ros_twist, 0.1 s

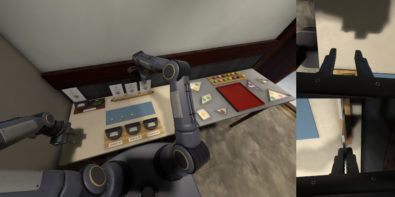R 632 -150 163, 4 -15 -99, 100 -1 4, 4. L 318 362 127, 0 0 -100, 100 -2 0, 36. Base. Camera 45 -19 727, 58 -16 -80, -26 -97 0

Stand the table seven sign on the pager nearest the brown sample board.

right_twist: {linear: {x: -0.003, y: -0.003, z: 0.029}, angular: {x: 0.00, y: 0.00, z: 0.00}}
right_gripper: {position: 0.000}
left_twist: {linear: {x: 0.000, y: 0.000, z: 0.000}, angular: {x: 0.00, y: 0.00, z: 0.00}}
left_gripper: {position: 0.036}
cmd_vel: {linear: {x: 0.000, y: 0.000}, angular: {z: 0.00}}
